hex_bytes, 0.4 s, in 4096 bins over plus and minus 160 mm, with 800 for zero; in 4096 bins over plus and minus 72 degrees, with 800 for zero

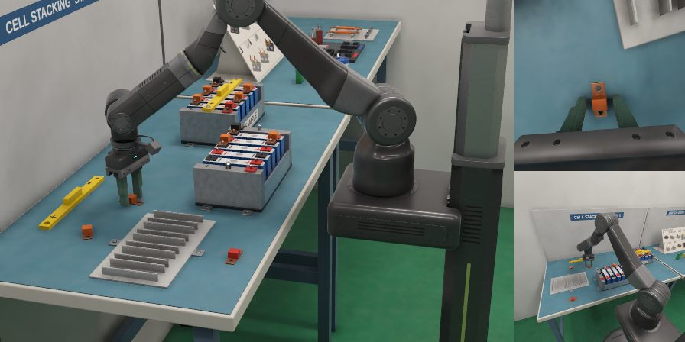R -325 830 1755, 0 100 0, -48 0 -88, 41. Base. Camera 845, -1 40 92, 100 3 0

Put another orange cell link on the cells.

7FE7FB7F4800800800FCC800800800
